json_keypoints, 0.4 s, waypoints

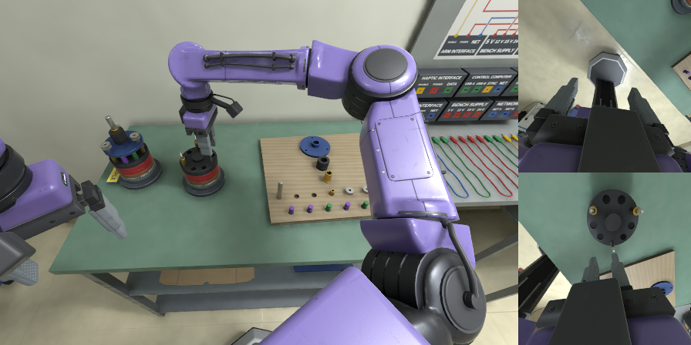R 561 -187 189, 1 0 -100, 74 -67 1, 26. L 349 84 306, 0 0 -100, 0 -100 0, 94. Base. Head -34 49. Camera 115 -45 592, 55 -37 -75, -56 -83 0
{"right": {"points": [559.5, -186.7, 308.5, 543.9, -171.2, 188.4, 577.8, -202.2, 188.7]}, "left": {"points": [349.2, 84.5, 426.4, 349.2, 27.4, 306.5, 349.1, 141.4, 306.4]}, "base": [0.0, 0.0, 0.000], "head": [-0.600, 0.848]}

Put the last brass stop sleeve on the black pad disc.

{"right": {"points": [455.8, -313.3, 281.3, 438.7, -298.0, 161.3, 472.6, -329.0, 161.3]}, "left": {"points": [349.0, 84.8, 426.5, 349.1, 27.8, 306.5, 349.0, 141.8, 306.5]}, "base": [0.1, 0.0, 0.000]}
